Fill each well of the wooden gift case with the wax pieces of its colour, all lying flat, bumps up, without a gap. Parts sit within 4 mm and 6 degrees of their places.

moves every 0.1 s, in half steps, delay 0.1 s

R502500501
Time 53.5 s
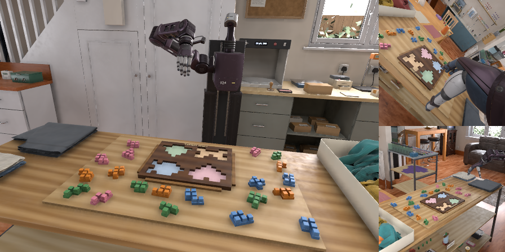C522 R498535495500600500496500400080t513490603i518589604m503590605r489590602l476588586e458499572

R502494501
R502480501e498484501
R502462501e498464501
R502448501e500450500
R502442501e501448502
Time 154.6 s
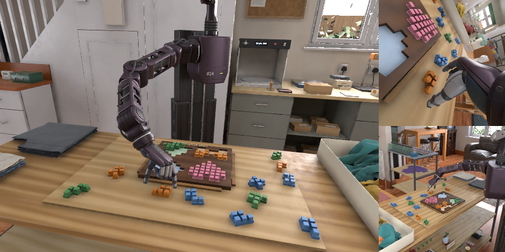C522 R480600386494597475597500477053t512495605i513584605m506536562r492534555l482533550e451534460

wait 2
R504508500t501507500i500492500
R504516499t501512500i500487500
R504522499t500511500
R503522501t500510500i500489500
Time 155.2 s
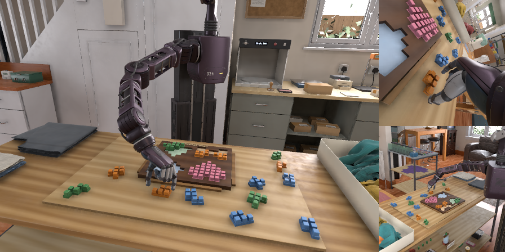C522 R481602385494597475597500477039t513503605i513574605m506536562r492534555l482533550e452535460

R503516501t500509500i500495500
R501508502t500503500i500495500
Rt500499500i500498500
R501502504t500503500i500493500m500500499r500500499l500500499
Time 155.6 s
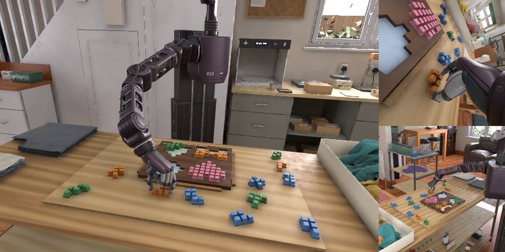C522 R481605385494597475597500477031t513509605i513568605m506536562r492534555l482533550e454537459

Rt501509499i501489499m500500497r500500497l500500498
Rt501511499i501488499
Rt501513498i501487498m500500497l501500498
R501494502i501486498m500500497r500500498l501500498
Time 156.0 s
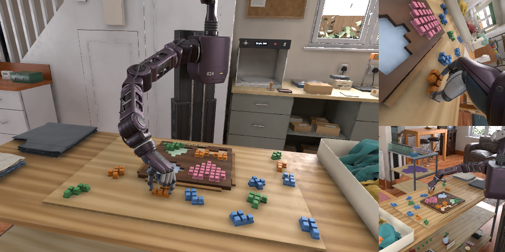C522 R481605385494597475597500477029t513510605i513567605m506537559r492534553l482533548e454537460

R501488502r500500498
R501474502m500500497r500500498l500500498
R501456502
R509452511m500500498r500500498l500500498
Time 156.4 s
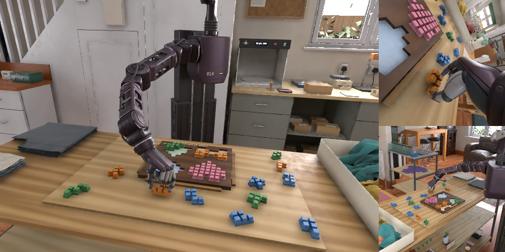C522 R481603385494597475597500477029t513509604i512566605m506537556r492533551l482533546e453536460

R525462529
R542474552m500501498r500500498l500501498
R560476575500498500500e451460528
R573474591
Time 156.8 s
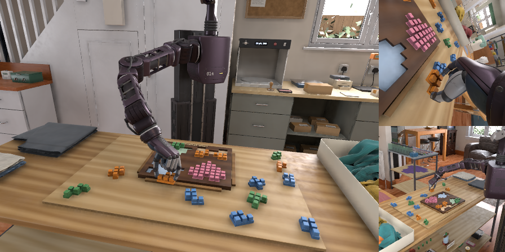C522 R486596391494597475597501477029t513509604i512566605m506537554r492533549l482534544e446530463

R585472604t500513499r500501499l500501499
R589474609501498497500
R592476610
R592484612502496499500
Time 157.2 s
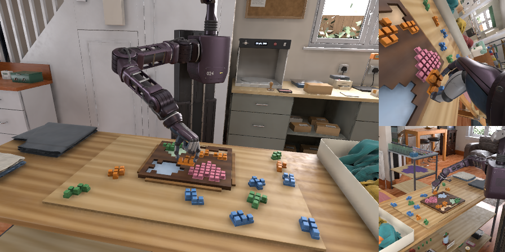C522 R502591410494597474598500478030t512509604i512566605m506538553r492534548l482535543e439523467

R592492612r499501499
R592500610
R589508609500498500500
R583514600
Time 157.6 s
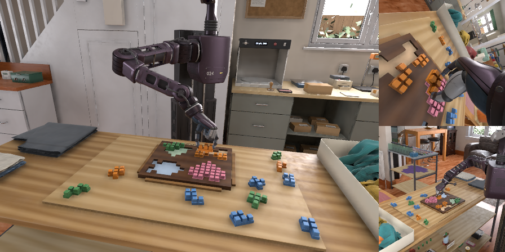C522 R519590431494597475598500480030t512509604i512566605m506538553r491535547l482535543e439524467

R572520587501498497500e540534475
R557520566
R541520548
R525518531
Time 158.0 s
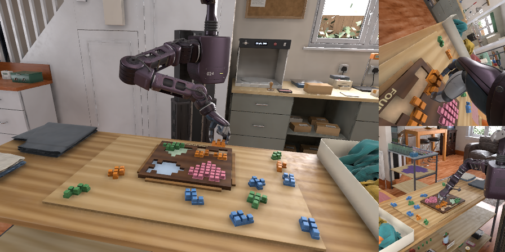C522 R532594447496597475598500481030t512509604i512566605m506538553r491535547l482535543e446530462

R513522516
R505520507
R501514502
R500506500
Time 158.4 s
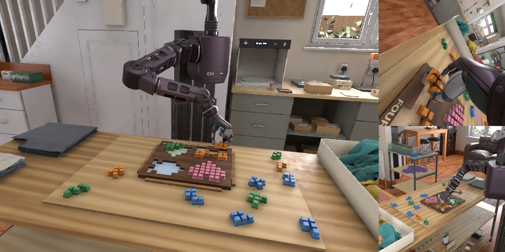C522 R534597450496597475598499481030t512509604i512566605m506538553r491535547l482535543e449534461

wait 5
R500500500
hold
hold
hold
R503506503
